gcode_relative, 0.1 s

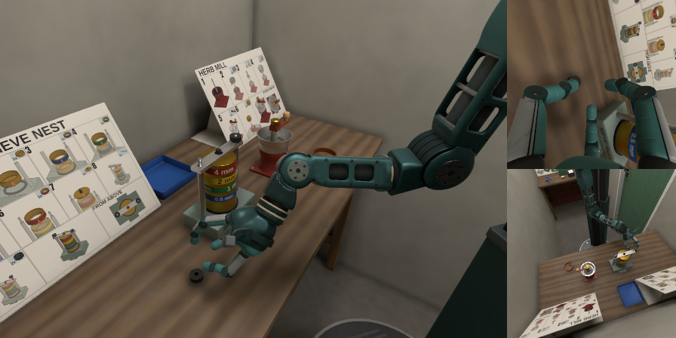R 171 482 78, 32 69 -64, 93 -10 36, 48, tips 0 -32 152, 28 16 152, -28 16 152. Base. Camera -283 537 577, 79 -26 -55, -28 -96 3

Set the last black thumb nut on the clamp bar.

G91 G1 X-3.8 Y2.2 Z-6.1 A0.6 B-0.5 C1.1 S47.8
